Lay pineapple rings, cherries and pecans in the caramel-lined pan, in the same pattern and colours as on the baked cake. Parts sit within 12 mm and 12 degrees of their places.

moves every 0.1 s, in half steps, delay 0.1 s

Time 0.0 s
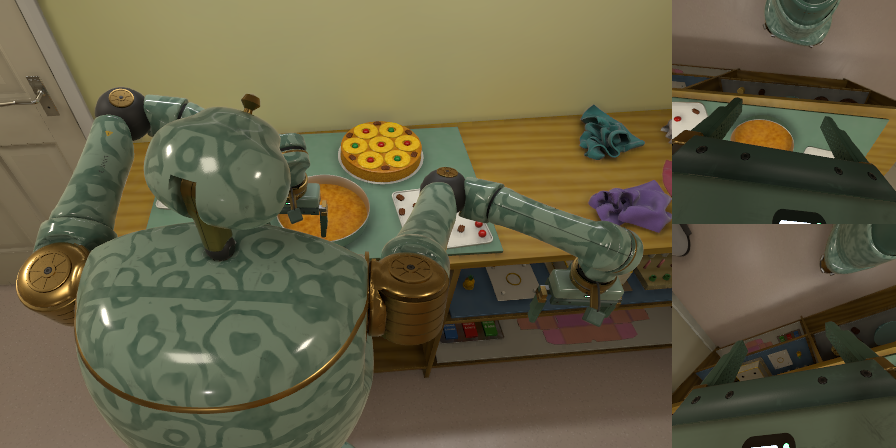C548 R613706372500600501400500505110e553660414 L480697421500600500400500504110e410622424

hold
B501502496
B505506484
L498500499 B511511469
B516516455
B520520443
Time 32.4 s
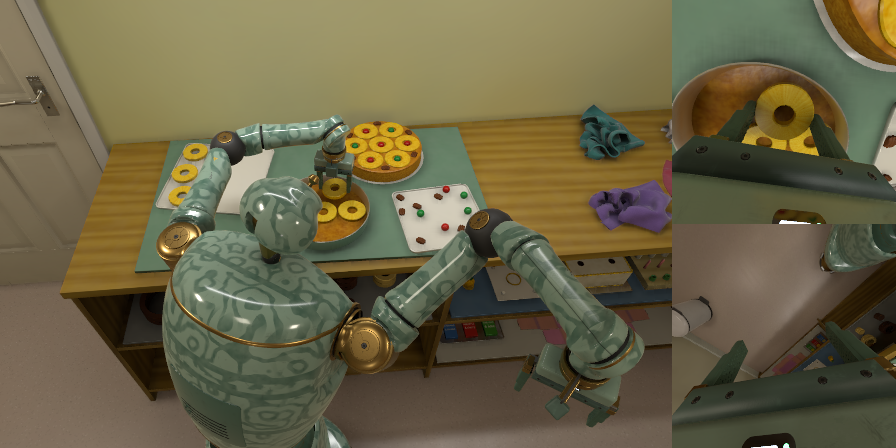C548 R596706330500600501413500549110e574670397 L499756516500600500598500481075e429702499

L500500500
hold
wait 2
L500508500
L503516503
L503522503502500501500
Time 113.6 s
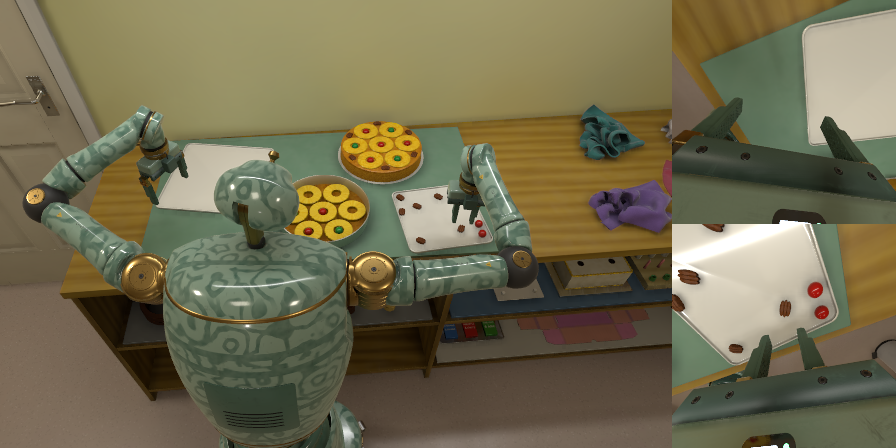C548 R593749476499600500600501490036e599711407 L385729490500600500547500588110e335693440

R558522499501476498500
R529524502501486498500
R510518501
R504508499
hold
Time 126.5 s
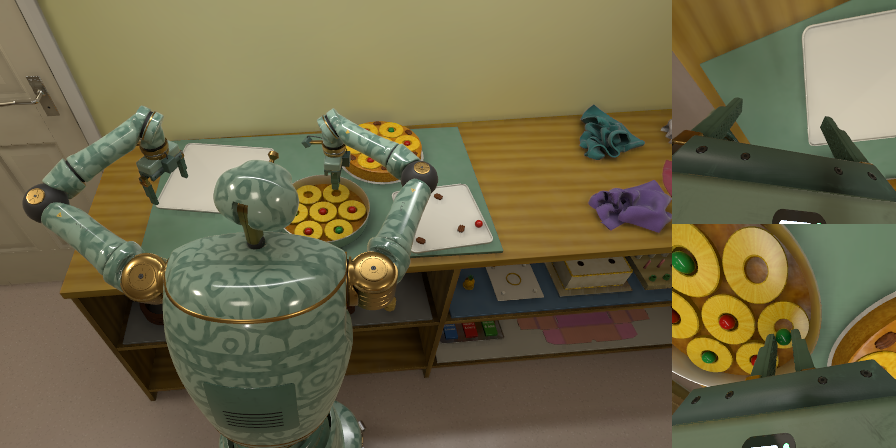C548 R501753519500600500515500599021e553705471 L385729490500600500547500588110e335693440

R500506500
R501502498
hold
hold
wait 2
R502510499
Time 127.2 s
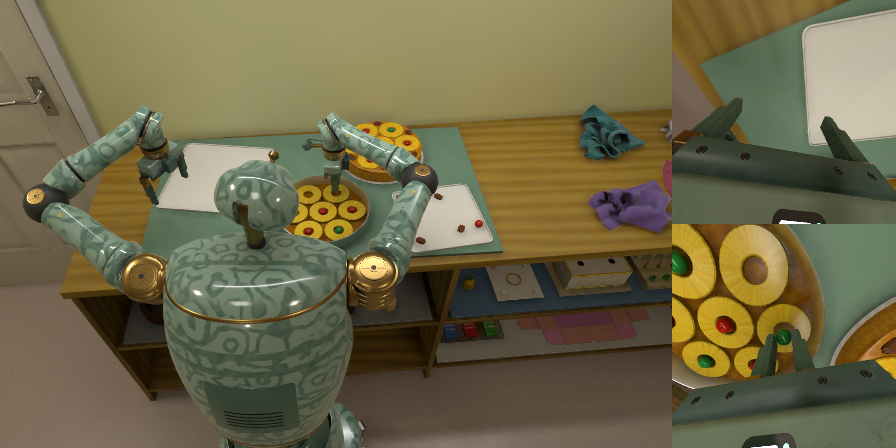C548 R501755519500600500515500599021e553707471 L385729490500600500547500588110e335693440

R502522499
R502524499
R501518498500500500507
hold
hold
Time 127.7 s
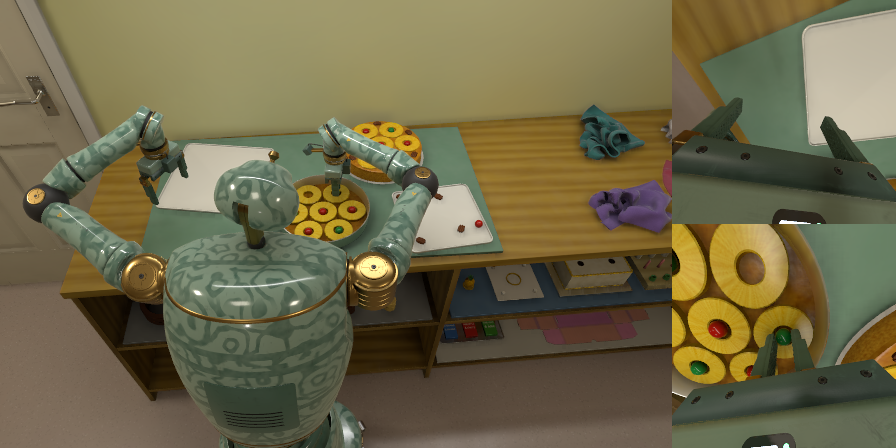C548 R501759519500600500515500599023e554710471 L385729490500600500547500588110e335693440

hold
R500496500
R500478500
R505458497500500500508
R528444489500502500500
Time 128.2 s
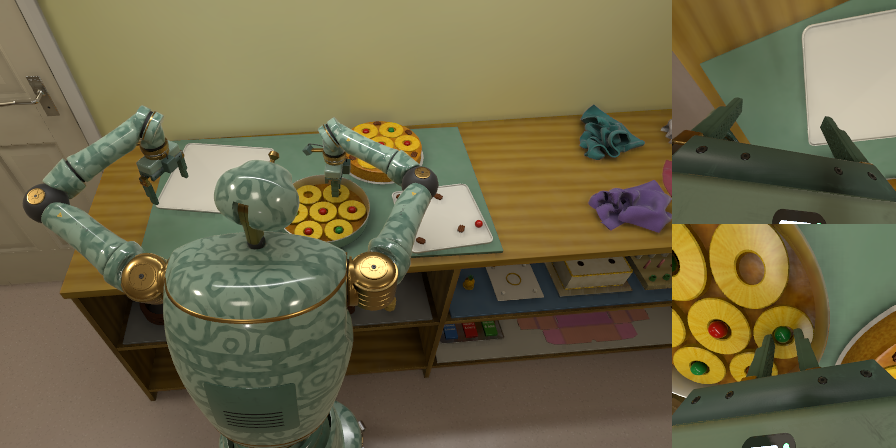C548 R501758519500600500515500599028e554709471 L385729490500600500547500588110e335693440

R555440482
R577458476500504500500
R591478469
R596494466498504499500
R598498467
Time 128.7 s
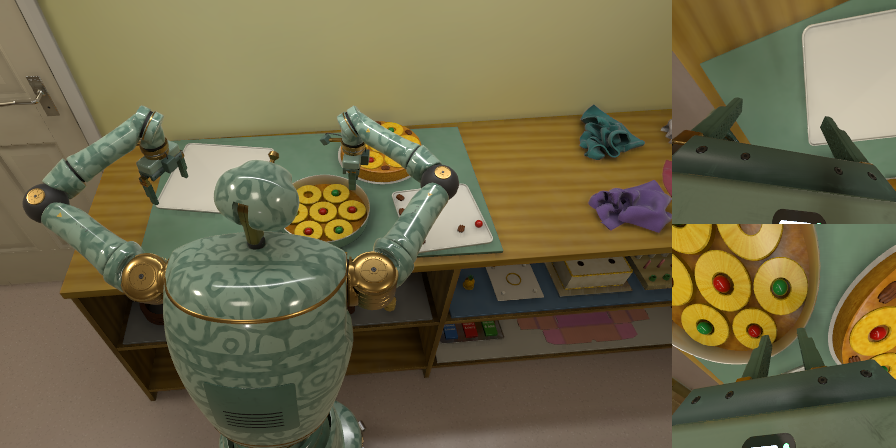C548 R517746514500600501517499599036e566702463 L385729490500600500547500588110e335693440

R598502467498504499500
R598502467
R598502469500504500500
R598502469
R598502467501504498500
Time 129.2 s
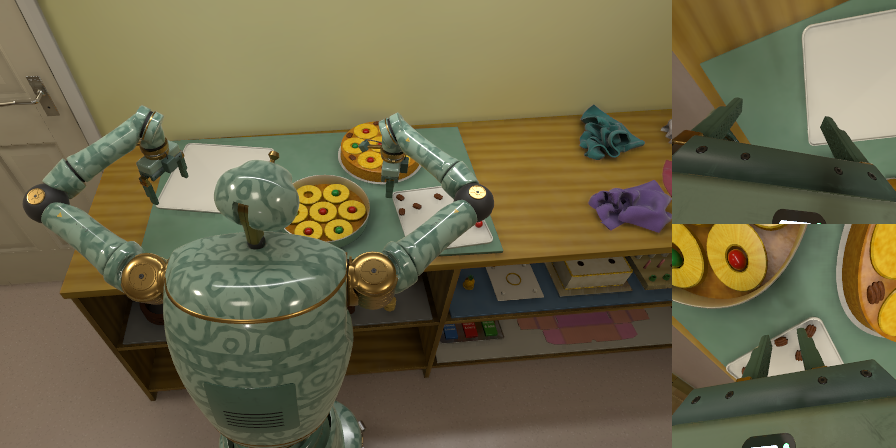C548 R544747505500600500521500598036e584703446 L385729490500600500547500588110e335693440

R598500467499504498500
R598502467498504499500
R598502469500504500500
R598502469500504500500
R598500469500504500500
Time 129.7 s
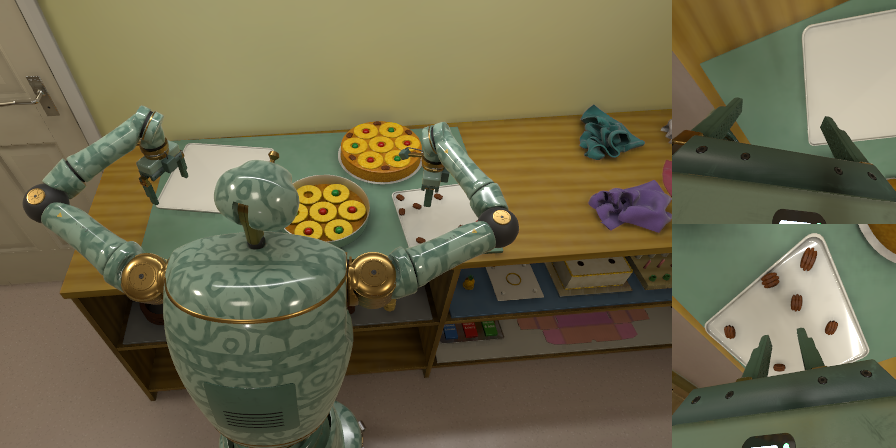C548 R571748496500600500524500597036e594705429 L385729490500600500547500588110e335693440

R596502468499504498500
R596504468499504498500
R593510470500504500500
R584516473
R557522482
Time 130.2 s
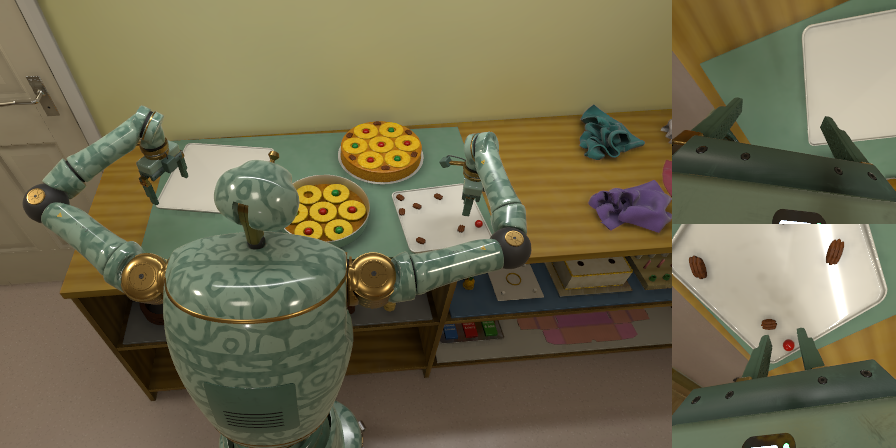C548 R598750488499600500528500596036e598708417 L385729490500600500547500588110e335693440

R527524491501502498500
R509518496
R503510497
R501504498
hold
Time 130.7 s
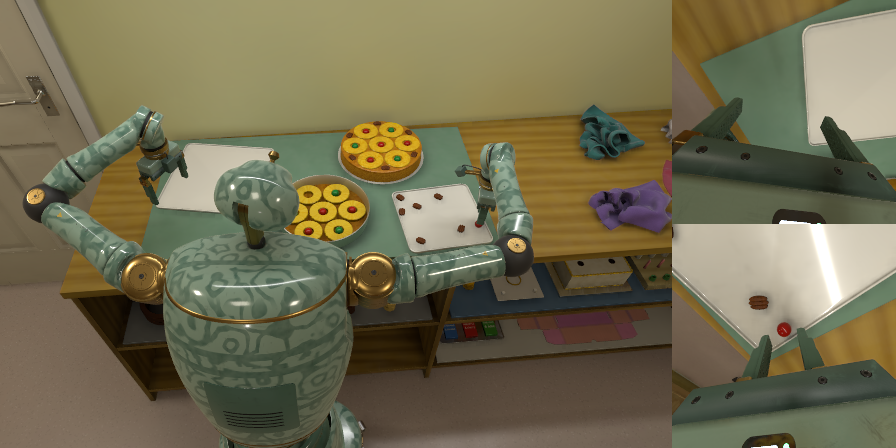C548 R606755485500600500529500596036e598710414 L385729490500600500547500588110e335693440

hold
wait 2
R500510500500500500497
R502522501500500500496
R502526499
R501520498500500500497
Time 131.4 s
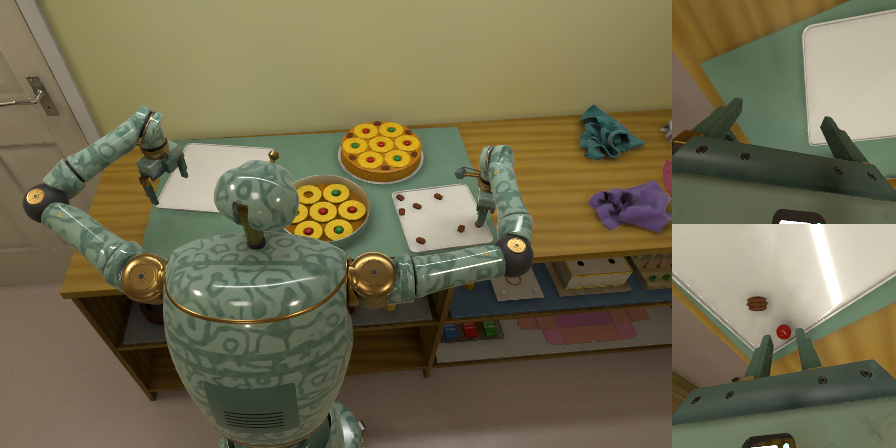C548 R606758485500600500529500596032e598710414 L385729490500600500547500588110e335693440

R498510499
hold
hold
R501498498500500500497
hold
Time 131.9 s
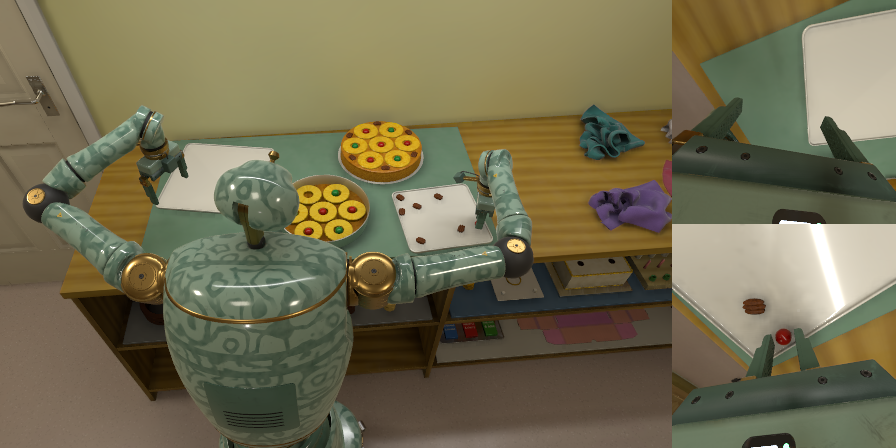C548 R606760485500600500529500596029e598711414 L385729490500600500547500588110e335693440

R501500498500500500497
R500500500
R500498500500500500497
hold
R500494500
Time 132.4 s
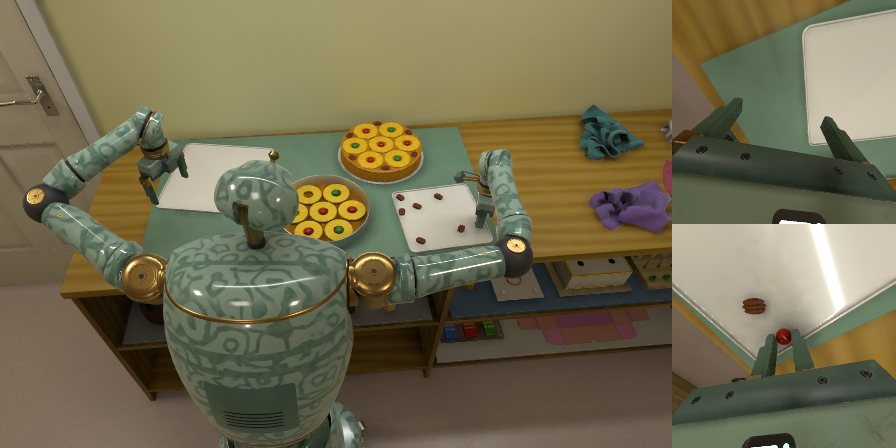C548 R606761485500600500529500596021e598711414 L385729490500600500547500588110e335693440

R498476499
R492454500
R464446509
R433448517
R409464523
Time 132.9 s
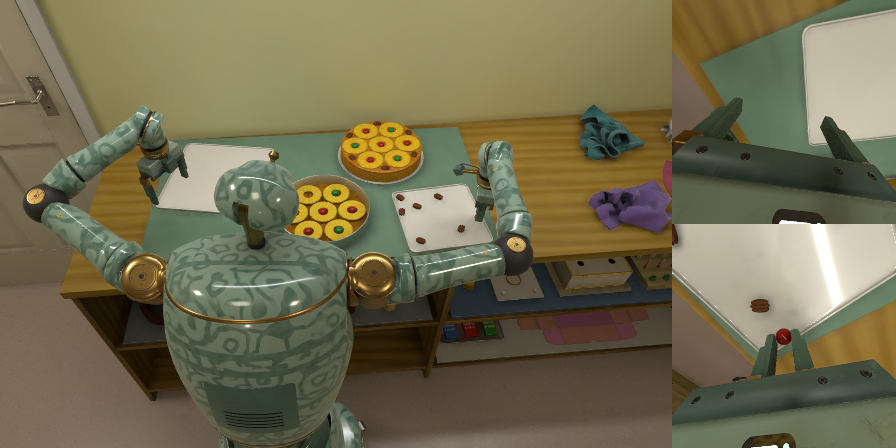C548 R603753486500600500529500596021e598709415 L385729489500600500547500588110e335693440

R398484524
R394496525
R394498525
R394500525e482488549
R394500525500500500500e476486556
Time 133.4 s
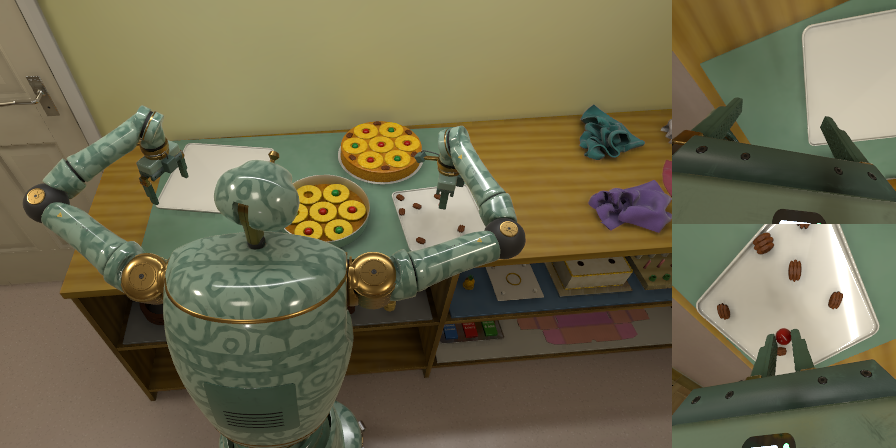C548 R576747493500600500529500596021e595707426 L385729490500600500547500588110e335693441

R396500525
R395500527
R393502527
R393500527
R394498525
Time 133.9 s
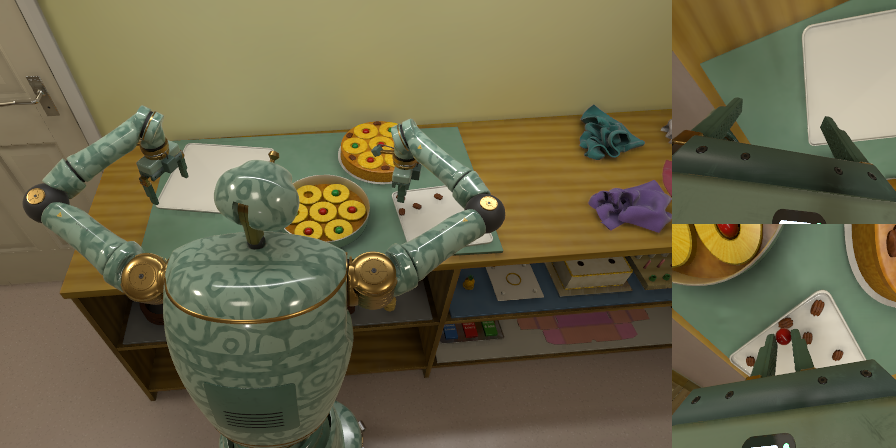C548 R546748501501600499529501596021e586704443 L385729490500600500547500588110e335693440

R394500525
R393500527502500501500
R395500527
R395500527
R395498527
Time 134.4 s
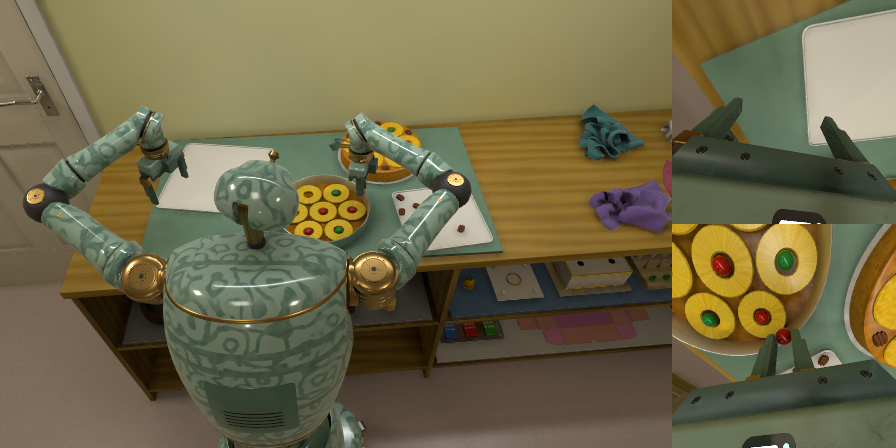C548 R517748508501600499529500596021e569703461 L385729490500600500547500588110e335693440

R393498527
R395502527
R399508526
R406516524
R438524516
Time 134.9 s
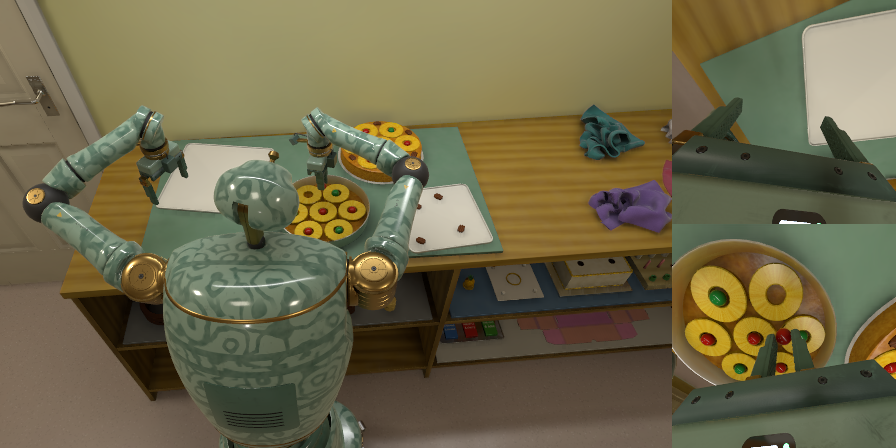C548 R488749516501600499529501596021e545703474 L385729490500600500547500588110e335693440

R471530507
R493522502
R498510501
hold
R500500500502500501500
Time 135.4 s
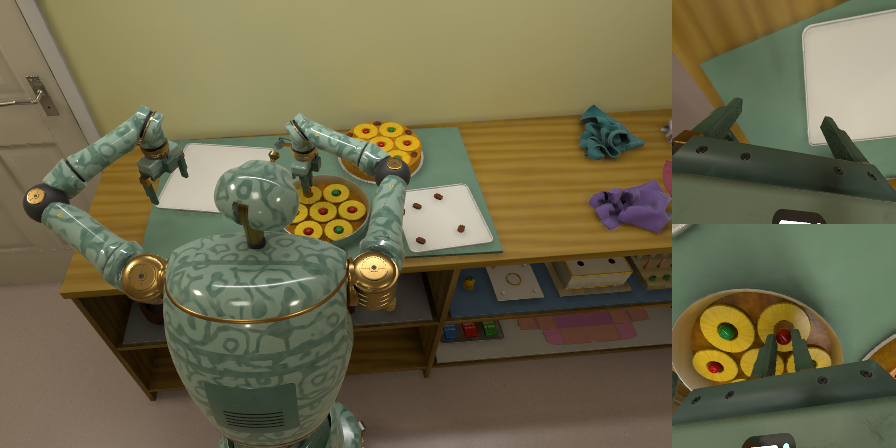C548 R479754518500600499529501596021e536706477 L385729490500600500547500588110e335693440

hold
hold
hold
R502512499
R503522497
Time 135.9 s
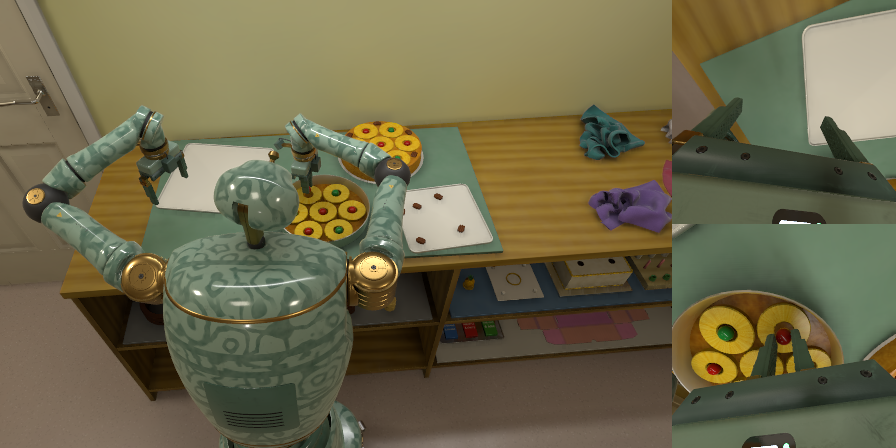C548 R479755518500600500529500596021e537707477 L385729490500600500547500588110e335693440

R502524499
R501518498500500500507
R501510498
hold
hold
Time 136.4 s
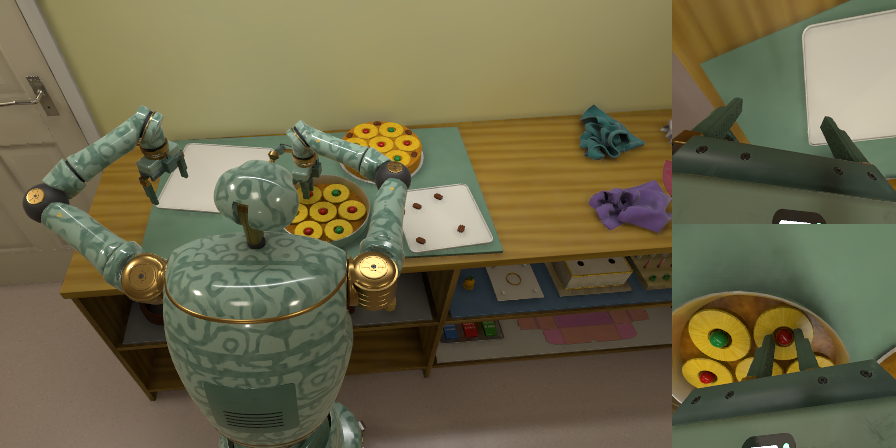C548 R479760518500600500529500596028e537710477 L385729490500600500547500588110e335693440

R501496498
R502480499
R509464498
R536456491500498500500
R565460483500496500512e559486483
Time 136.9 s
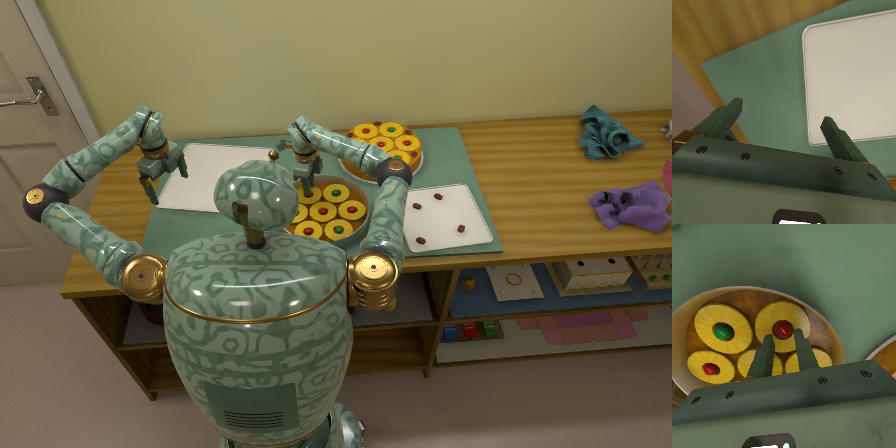C548 R481755518500600500529500596028e538707476 L385729490500600500547500588110e335693440

R585472478500496500500e576490473
R592486475498494499500e582494466
R594494476498494499500
R596498476498496499500
R598498475500496500500
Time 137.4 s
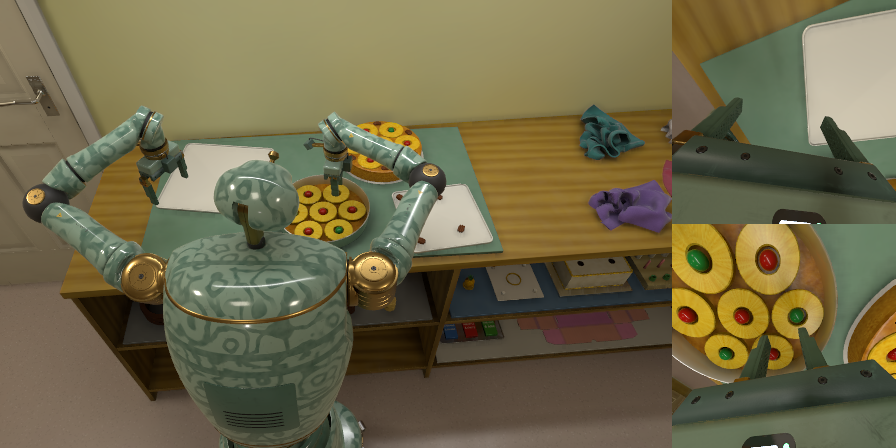C548 R504750512500600500524500597040e558705469 L385729490500600500547500588110e335693440

R597498473500494500500
R596496474498494499500
R594498476498496499500
R594500476498496499500
R594500476498496499500
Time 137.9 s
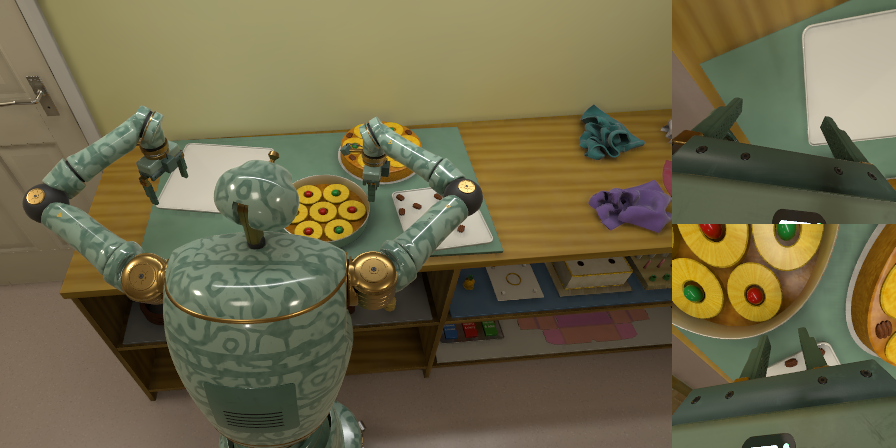C548 R531750505500600500520500598040e577704454 L385729490500600500547500588110e335693440

R589508477500496500500
R578516480500496500500
R551524487
R522526494499498498500
R507518498
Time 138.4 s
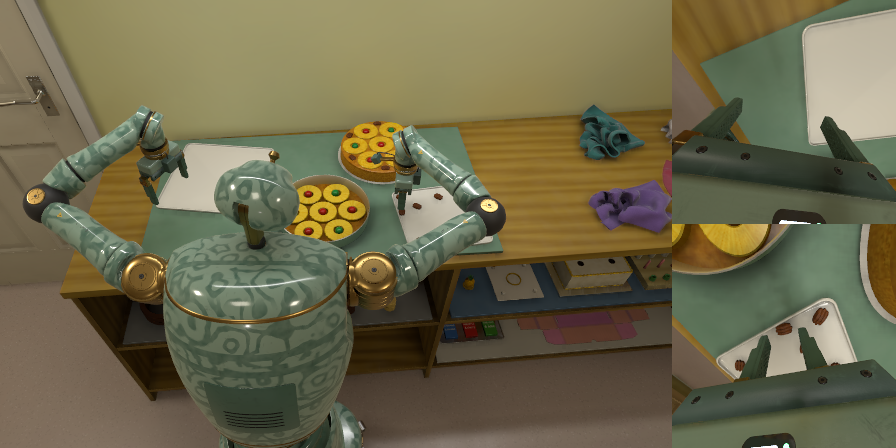C548 R550754501500600500517500599040e588706440 L385729489500600500547500588110e335693440

R502508499
hold
R501500498
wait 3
R499512498501494502497
R499526498501488502500
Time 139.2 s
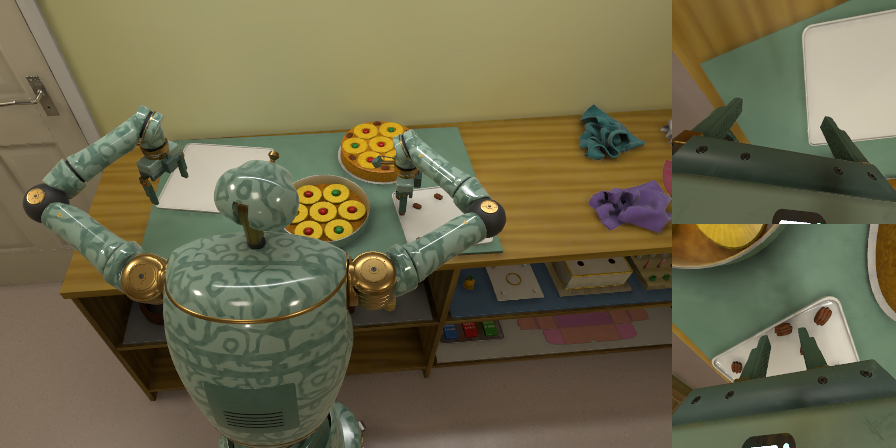C548 R551756500501600500516500599040e588707440 L385729490500600500547500588110e335693440

R501528498500490500497
R501522498500496500500
R501512498
hold
hold
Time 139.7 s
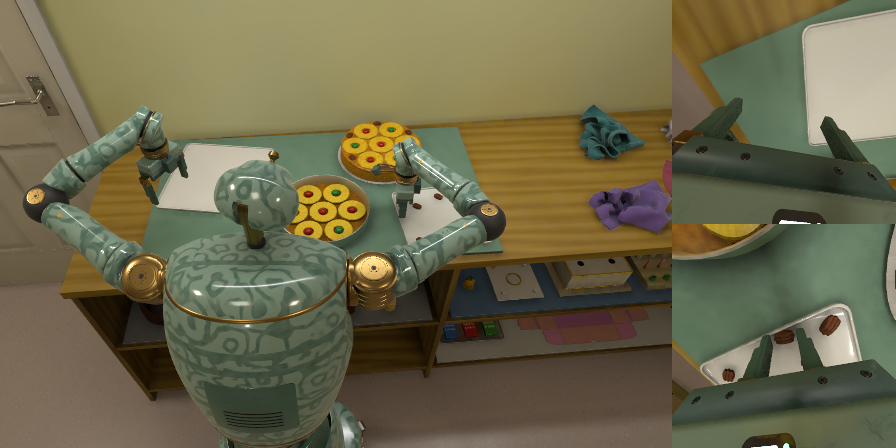C548 R551762500500600500510500600034e589710439 L385729490500600500547500588110e335693440

R500498500500500500497
R500500500500500500496
hold
R499498498500500500497
hold
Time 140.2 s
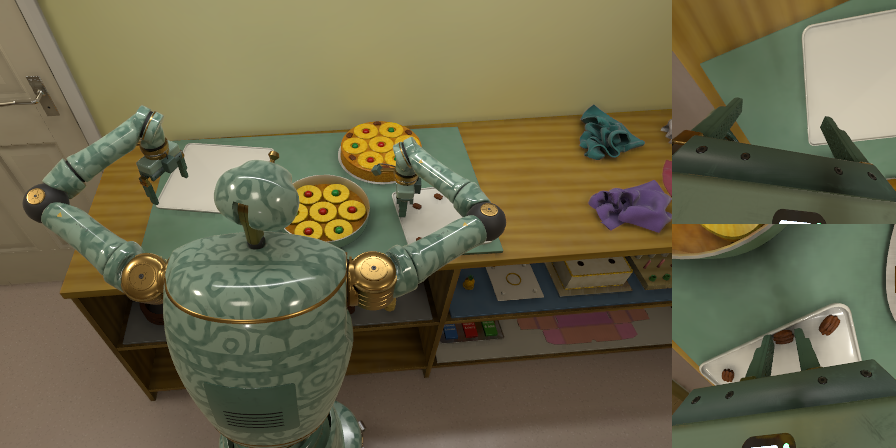C548 R551762500500600500510500600030e589710440 L385729490500600500547500588110e335693440

hold
R500488500
R500468500
R483452502500502500500
R457446505501506498500
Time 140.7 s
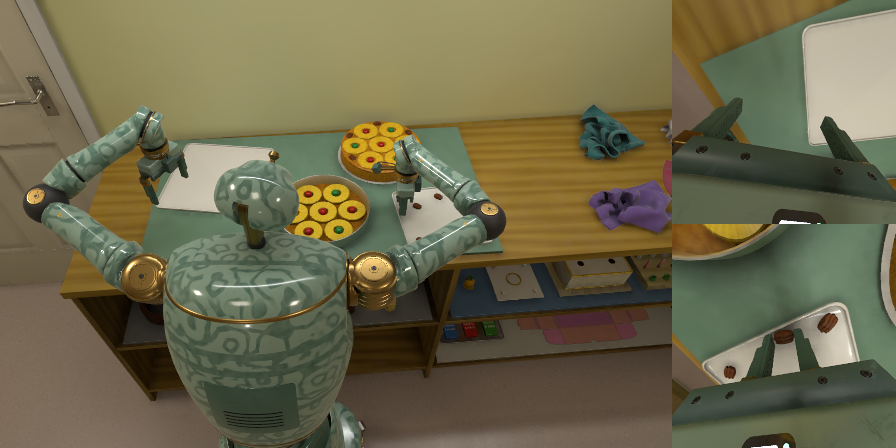C548 R551759500500600500510500600028e589708440 L385729490500600500547500588110e335693440

R431454510501510498500
R412470511500512500500
R404488511500512500500
R401496512502512501500
R399498512502512501500
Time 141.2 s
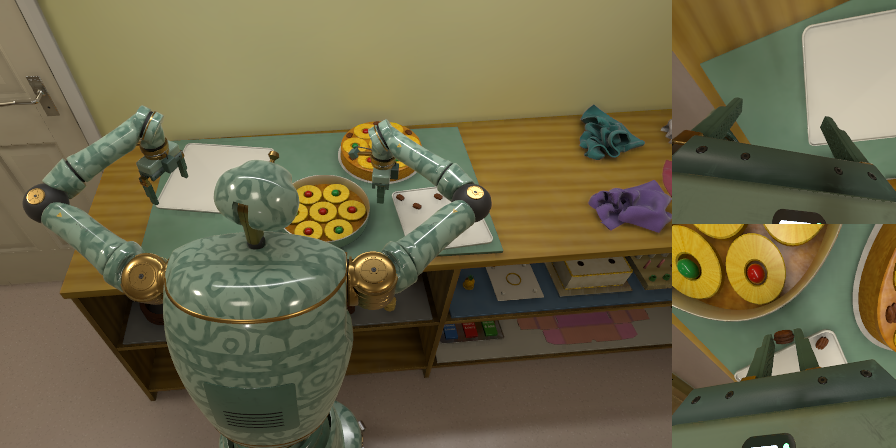C548 R532749503500600500518500598028e580704451 L385729490500600500547500588110e335693440

R399498512500512500500
R401500512500512500500
R401500512502512501500
R399498512502512501500
R399498512502512501500
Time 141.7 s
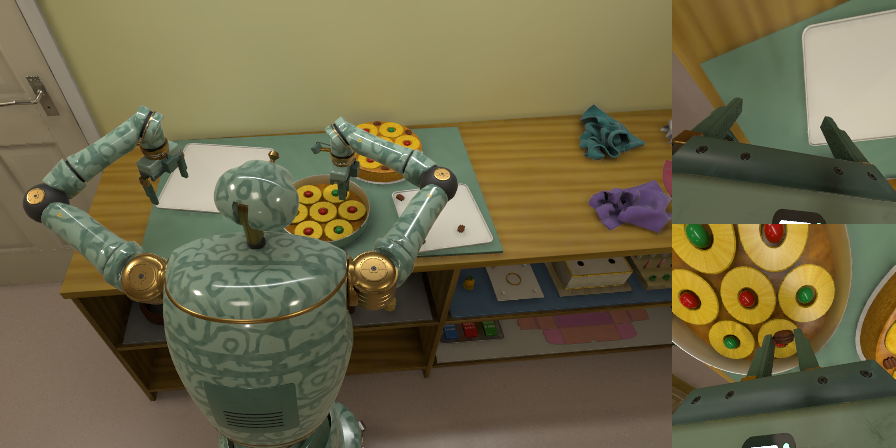C548 R504749507500600500530500595028e562704466 L385729490500600500547500588110e335693441

R401500512501512502500
R401502512501512502500
R405506513502512501500
R408512512502512501500e413516522
R429520510502508501500
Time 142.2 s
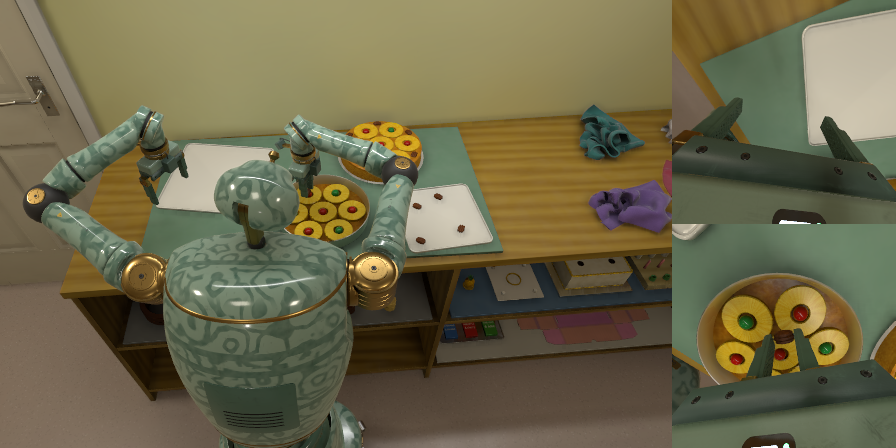C548 R476750510500600500541500591028e539705476 L385729490500600500547500588110e335693441

R462526504502506501500
R487522501
R496514501
hold
R500502500
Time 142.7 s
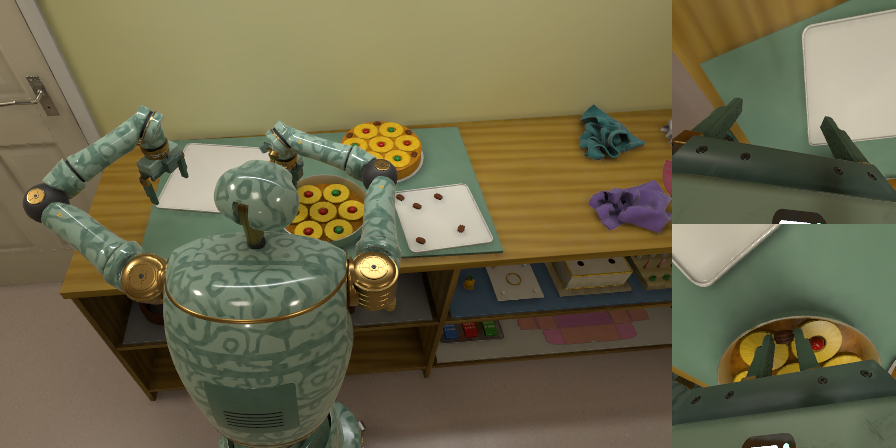C548 R466756512500600500545500589028e529709478 L385729490500600500547500588110e335693440

hold
hold
hold
hold
R498508501
R497516503
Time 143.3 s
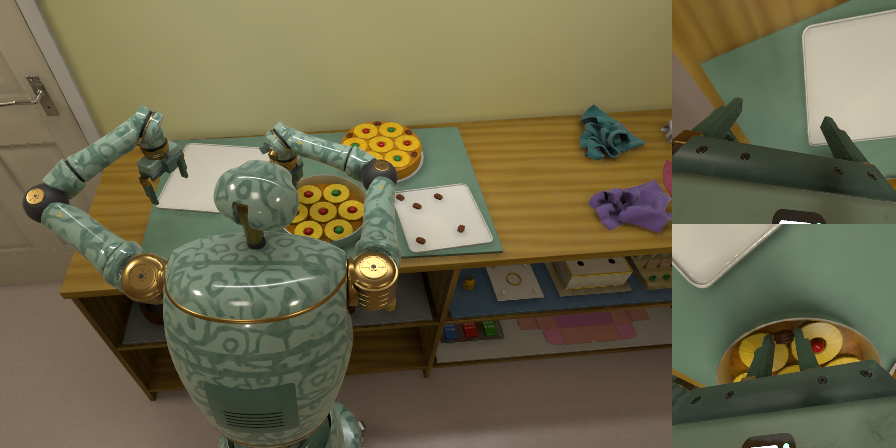C548 R466756512500600500545500589028e529709478 L385729490500600500547500588110e335693440

R497518503
R498514499498500501505
R499508498
R500502500500500500500
R500500500
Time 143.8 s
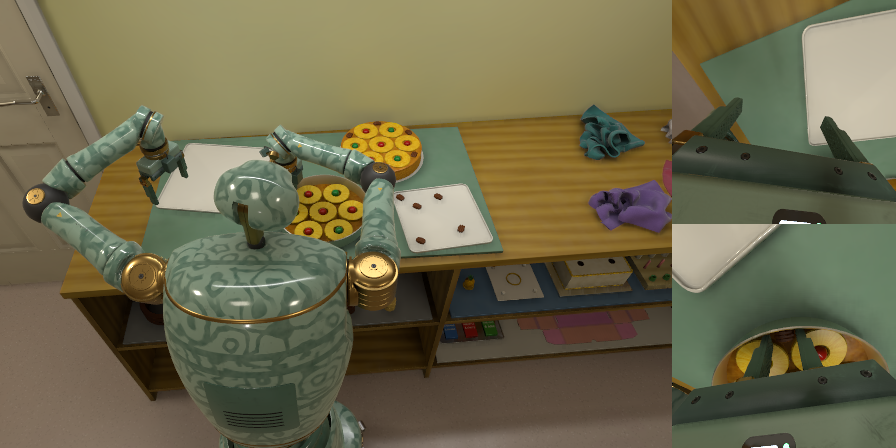C548 R465760512500600499545501589033e528712478 L385729490500600500547500588110e335693440

R500496500
R504478499
R511458499500504500500
R534454497500516500500
R560464494500530500507
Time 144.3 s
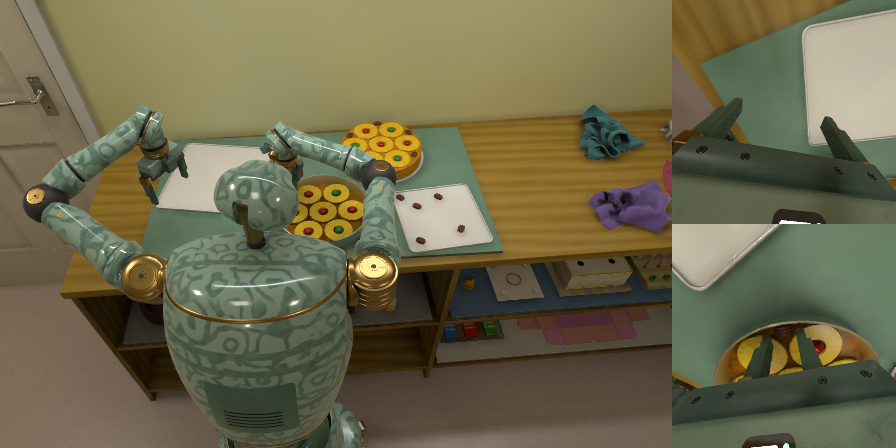C548 R466756513500600500546500589033e529709478 L385729490500600500547500588110e335693440

R574478493500536500500
R579486493501538498500
R579492493501538498500e567510481
R579496493500538500500
R580500495500538500500
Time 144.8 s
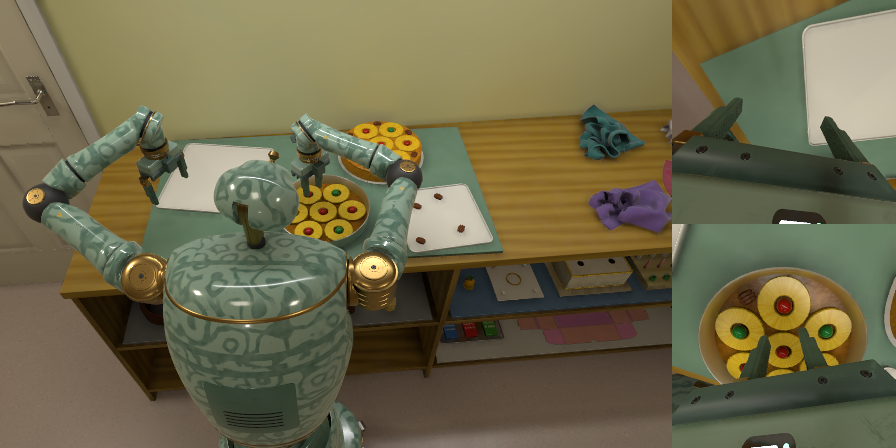C548 R485750511500600500572500569040e546707474 L385729490500600500547500588110e335693440

R580500495501538498500
R579498493499536498500
R579498493498536499500
R579498493500538500500
R579498493501538498500
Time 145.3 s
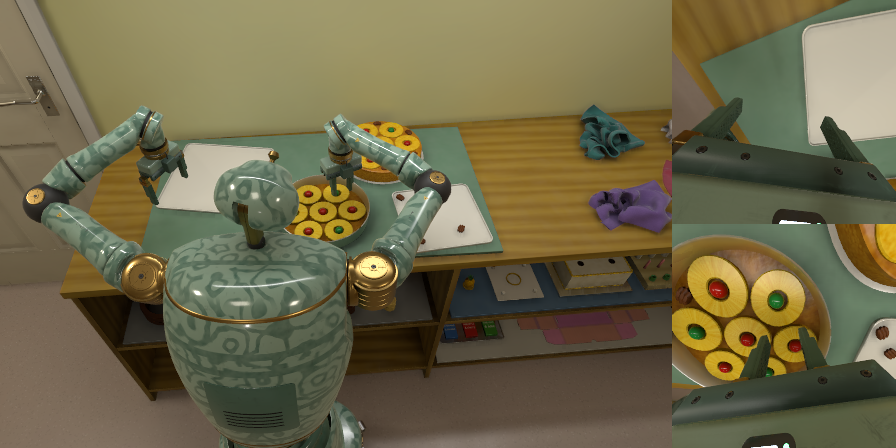C548 R507750510499600500592501539040e563709466 L385729490500600500547500588110e335693440

R579498493501538498500
R578498494500536500500
R580498495500536500500
R578498494499538498500
R579498493499538498500
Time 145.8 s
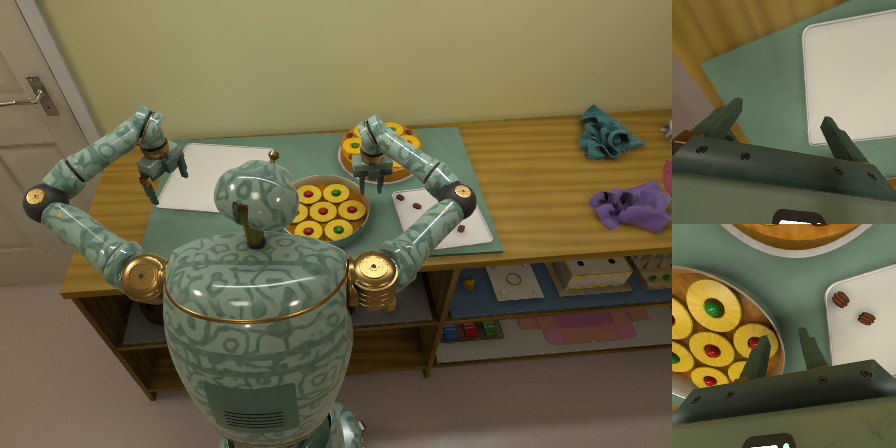C548 R529749508499600500600501505040e576710456 L385729490500600500547500588110e335693440

R578498494501538498500
R578500494500536500500
R578502494500536500500
R578508494501538498500
R572514493501536498500
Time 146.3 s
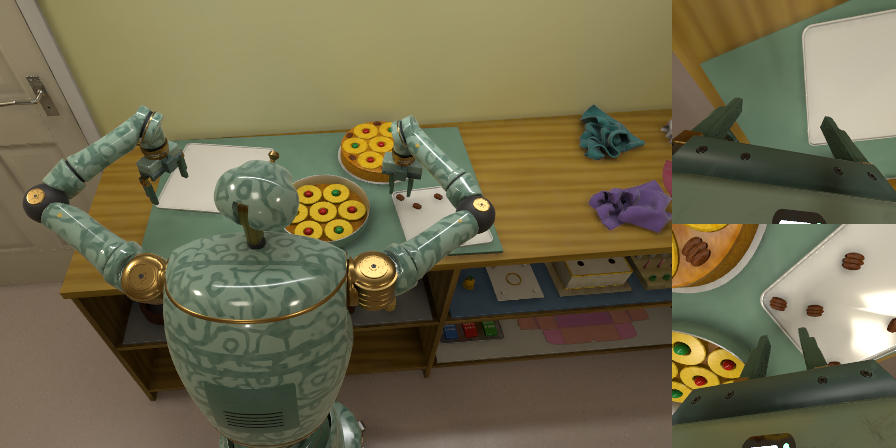C548 R551750507499600500595501469040e585711445 L385729490500600500547500588110e335693440

R549522495501526498500
R525526499500516500500
R509520498
R502510499
R501504498
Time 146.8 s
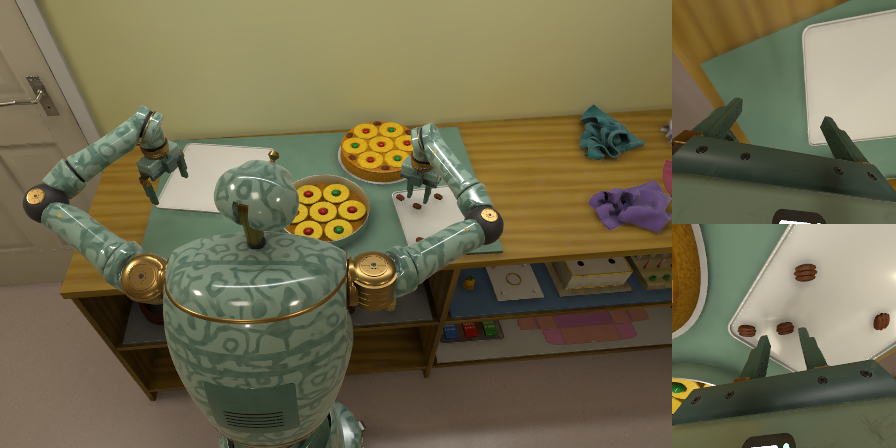C548 R563755506499600500586501450040e589714440 L385729490500600500547500588110e335693440

hold
hold
hold
hold
R501512498501500498497
R501524496
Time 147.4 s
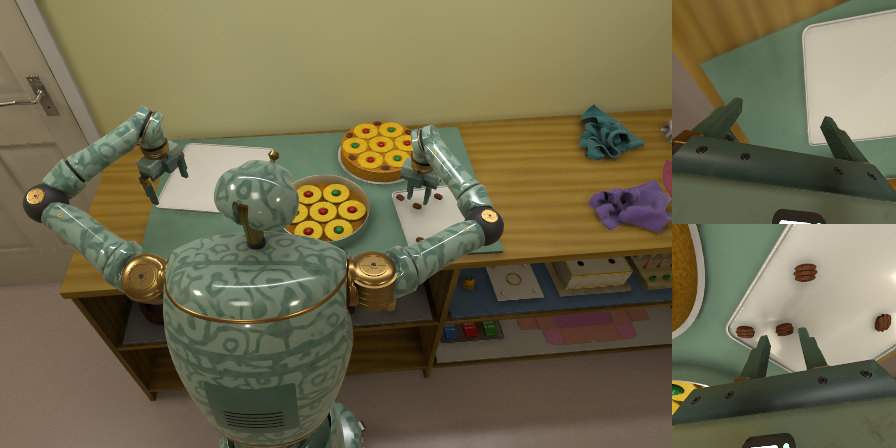C548 R563756506500600500587500450040e589714440 L385729490500600500547500588110e335693440

R501528496500498500497
R501522498
R501512498
hold
R500500500
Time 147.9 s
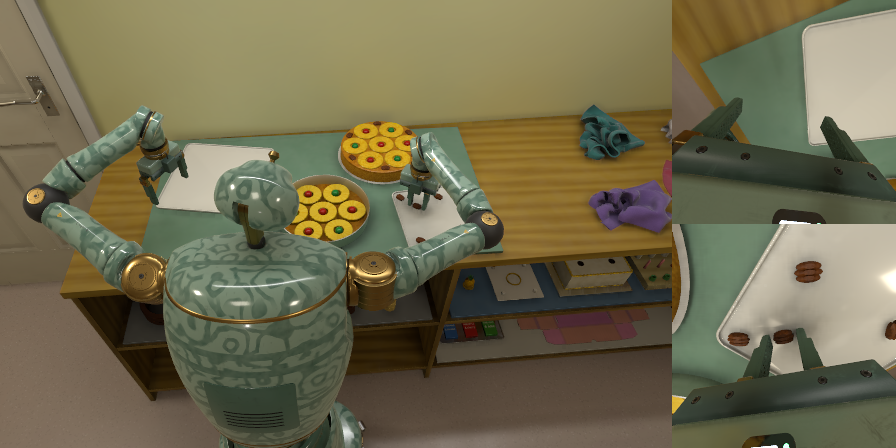C548 R563762505500600500587500451034e589717439 L385729490500600500547500588110e335693440

R500500500500500500497
R498500499500500500496
hold
R501498498500500500497
hold
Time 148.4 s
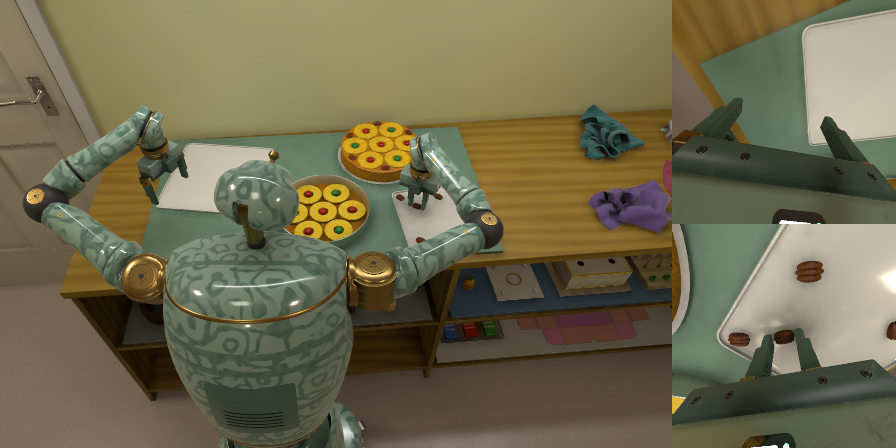C548 R563762505500600500587500451029e589717439 L385729490500600500547500588110e335693440

hold
R500496500
R500478500
R494458498
R469446492500506500500
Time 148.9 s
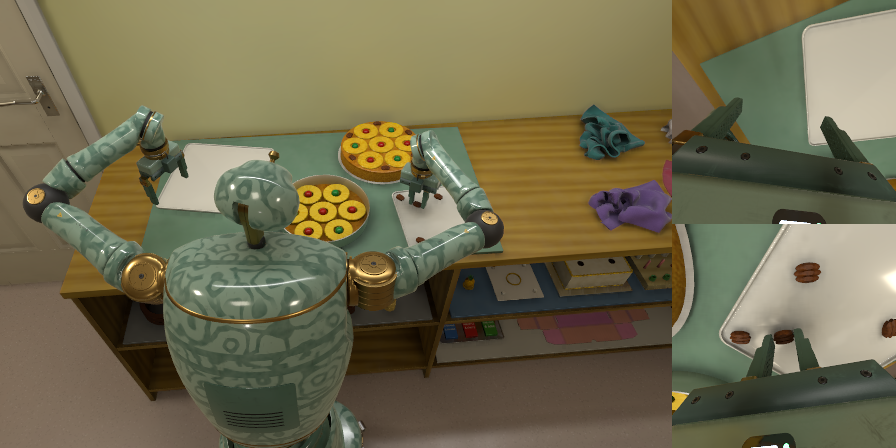C548 R563759505500600500587500451028e589716439 L385729490500600500547500588110e335693440

R442446486501512498500
R420460480501514498500
R409478477500514500500
R403492476500514500500
R401498475500512500500
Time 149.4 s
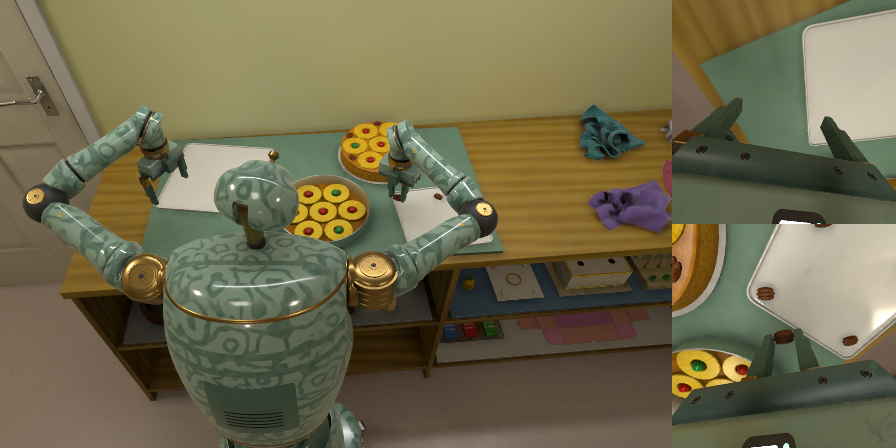C548 R544749501501600500581500441028e586712444 L385729490500600500547500588110e335693440

R401500475499512502500e463520546
R401500477499514502500e458518547
R401500477500514500500e453504549
R401498475500514500500e449500548
R403498476500514500500e443504549
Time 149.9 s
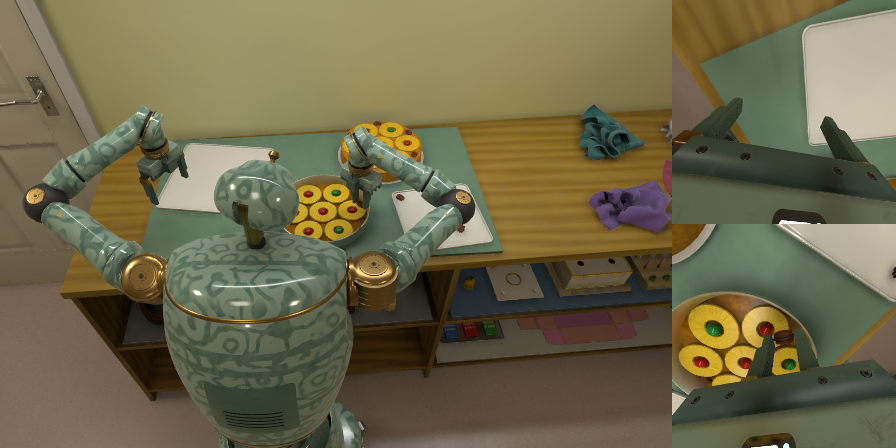C548 R516749495501600500573499432028e575715457 L385729490500600500547500588110e335693440

R402498477499514502500e437498547
R401500477499514502500e433498546
R401498477502514501500
R401500475502514501500e422498541
R402502477500512500500e420498536
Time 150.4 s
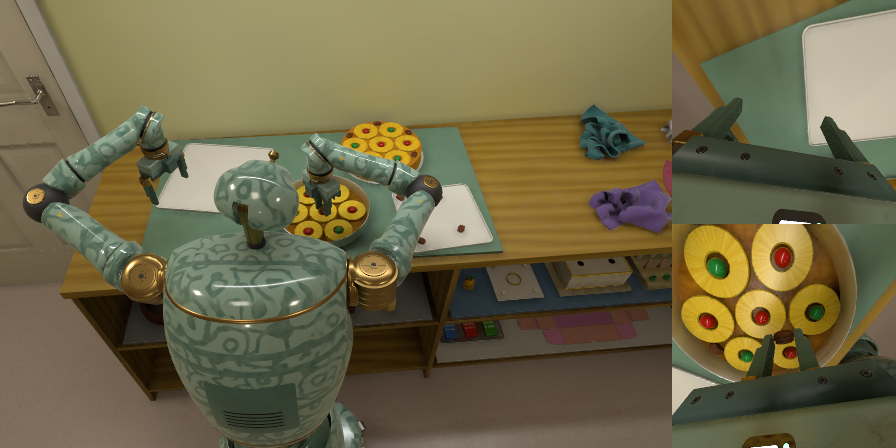C548 R489749489501600500563500422028e557715470 L385729490500600500547500588110e335693440

R406508479499512502500
R417514479499512502500
R446522485501508502500e456506511
R475526493502504501500
R492518498
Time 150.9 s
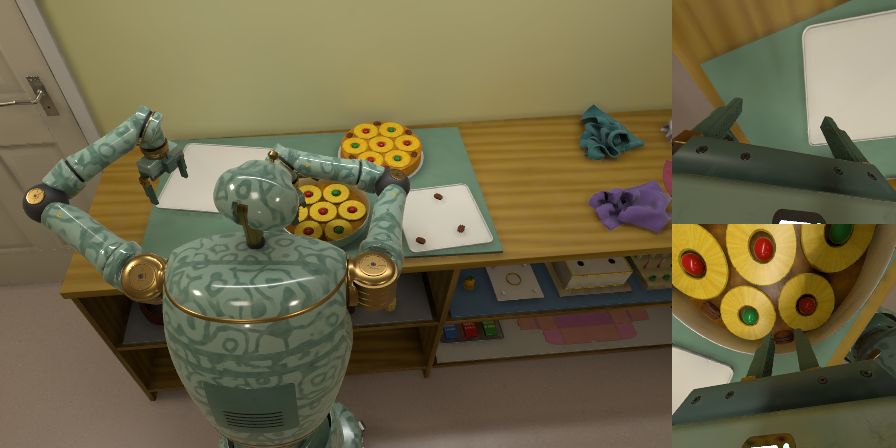C548 R468753484501600500555500417028e537716477 L385729490500600500547500588110e335693440

R496510499
R498504499499500502500
hold
hold
hold
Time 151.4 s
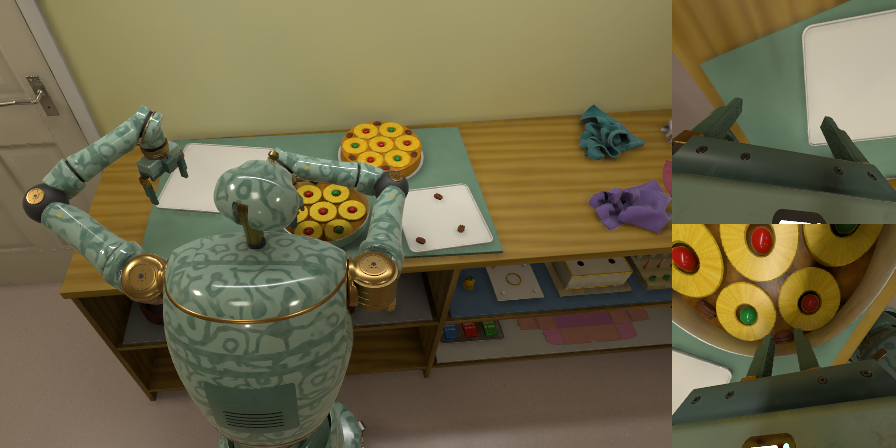C548 R467756484500600500555500416028e537718477 L385729490500600500547500588110e335693440

hold
R495508496
R489516495
R490518497
R496514499500500500505
R501508498
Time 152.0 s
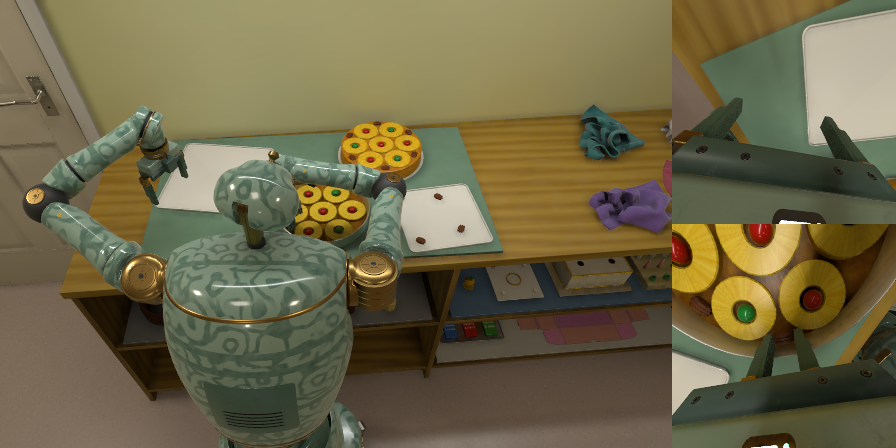C548 R466759484500600500555500416028e535719477 L385729490500600500547500588110e335693440

R501502498
hold
R500496500
R500478500
R502456499500500500507
